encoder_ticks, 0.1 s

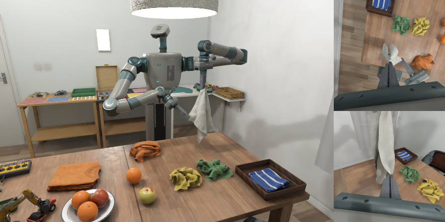R joints 49 33 -75 136 21 -67 46, 513 40 238, 54 61 -58, 76 -65 1, 2. L joints 101 34 -80 113 105 -101 103, 521 133 436, 0 0 -100, 37 -93 0, 2. Torso joints 779. Base. Camera 1712 -487 712, -91 29 -32, 30 95 0
2610,2423,1198,3592,2285,1283,2570,2,3198,2435,1141,3336,3241,894,3220,2,779,0,0,2048

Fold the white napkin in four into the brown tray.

2656,2442,1193,3596,2381,1282,2541,0,3183,2445,1151,3351,3233,890,3110,0,779,0,0,2048
